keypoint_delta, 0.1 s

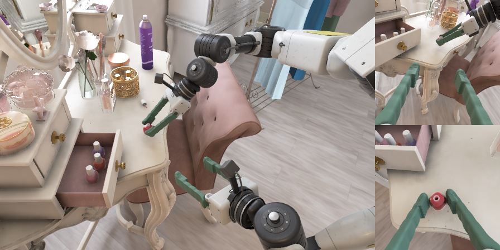R -89 580 591, -64 74 -20, -31 0 95, 34. L 51 500 360, -51 41 75, 83 0 56, 70. Camera 632, 4 69 72, 100 -6 0

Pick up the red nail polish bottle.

R520503460490500531511500467 L500500500
